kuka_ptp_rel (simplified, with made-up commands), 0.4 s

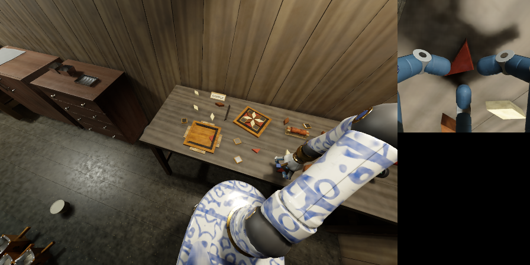R joints 28 40 2 119 -4 21 -29, 411 -179 827, 0 0 -100, 100 9 0, 31, tips 0 -24 133, 21 12 133, -20 12 133. Torso joints 572. Base. Camera 7 175 1584, 52 19 -83, 34 -94 0

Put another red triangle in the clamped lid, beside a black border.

PTP_REL {A1 0.05, A2 2.63, A3 -0.05, A4 -0.66, A5 -0.47, A6 -1.90, A7 -0.57}
